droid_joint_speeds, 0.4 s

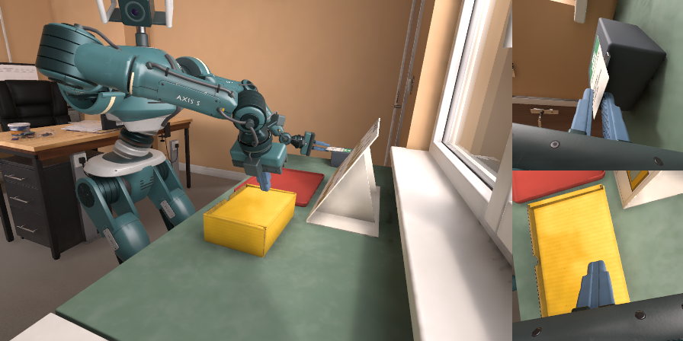R joints 101 41 -115 81 130 -59 -66, 534 -161 146, -2 50 -86, 100 1 -1, 0. L joints 73 75 -123 72 -59 -40 76, 530 645 78, 93 33 -16, -17 0 -99, 13. Torso joints 353. Base. Camera 767 -749 380, -38 87 -30, 91 41 3

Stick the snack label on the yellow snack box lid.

[0.00, 0.00, 0.00, 0.00, 0.00, 0.00, 0.00, 1.00, 0.00, 0.00, 0.00, -0.01, 0.00, 0.00, 0.01, 1.00, 0.000, 0.000, 0.000, 0.000]
